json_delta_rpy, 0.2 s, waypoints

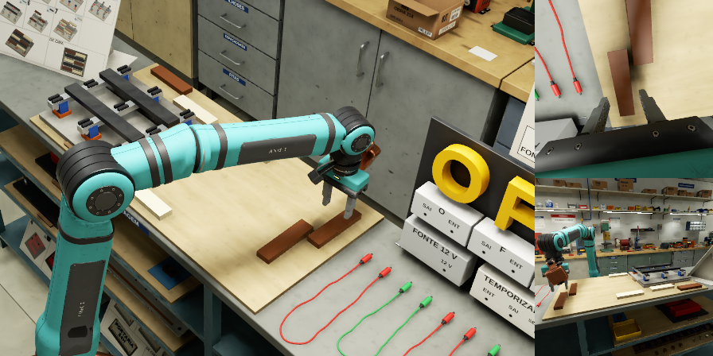R 718 -155 948, 0 1 -100, -16 99 1, 52. Camera -250 -962 2119, 51 55 -66, 77 -64 5

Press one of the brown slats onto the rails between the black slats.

{"arm": {"position": {"x": 0.5, "y": -2.9, "z": -15.4}, "rotation": {"roll": -0.4, "pitch": -0.1, "yaw": -4.6}}}
